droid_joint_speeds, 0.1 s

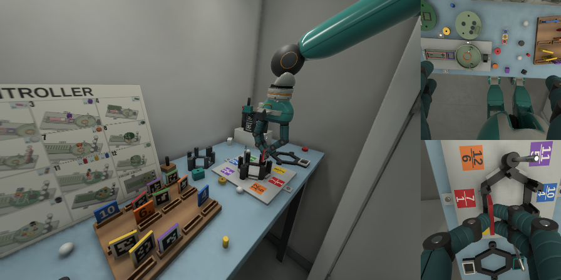R joints 77 105 -90 116 93 -59 28, 352 -458 109, 6 -1 -100, 100 -1 6, 0, tips 0 -7 145, 12 8 146, -12 8 146. L joints 121 64 -89 107 -64 86 -24, 415 143 322, 0 0 -100, 0 -100 0, 126, tips 0 75 145, 12 -74 147, -12 -74 147. Torso joints 476. Base. Head -42 21. Camera 177 -62 288, 69 -63 -36, -67 -74 0

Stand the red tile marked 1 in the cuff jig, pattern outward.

[-0.06, 0.04, -0.03, 0.05, -0.07, 0.13, 0.03, 1.00, 0.000, 0.000, 0.000, 0.000, 0.000, 0.000, 0.000, 0.000, 0.000, 0.00, 0.00, 0.00, 0.00, 0.00, 0.00, 0.00, 0.00, 0.000, 0.000, 0.000, 0.000, 0.000, 0.000, 0.000, 0.000, 0.000, 0.000, 0.000, 0.000, 0.00, 0.00, 0.00]
